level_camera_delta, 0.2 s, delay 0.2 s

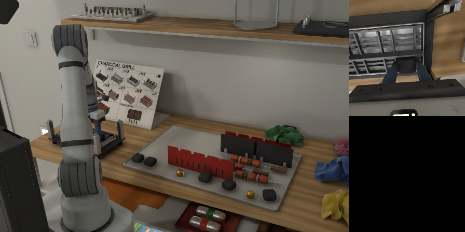R -362 702 1355, 0 100 0, 85 0 -53, 41. Base. Camera 1638, -1 42 91, 100 3 0

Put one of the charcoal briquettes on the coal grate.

R500507500500500500489 B500500500
